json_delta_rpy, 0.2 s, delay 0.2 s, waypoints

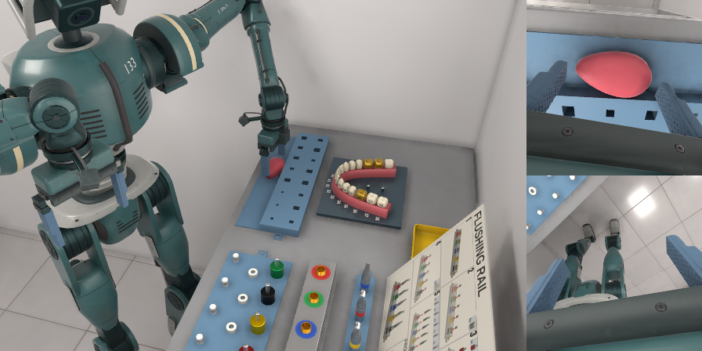R 358 -213 370, 0 0 -100, 0 -100 0, 110. L 189 429 41, 1 0 -100, -28 96 0, 100. Base. Camera 982 -467 923, -54 58 -62, 74 67 -3

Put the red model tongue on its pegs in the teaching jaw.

{"left": {"position": {"x": -0.9, "y": -0.1, "z": -18.6}, "rotation": {"roll": 0.0, "pitch": 0.1, "yaw": 0.4}, "grip": 0.88}}
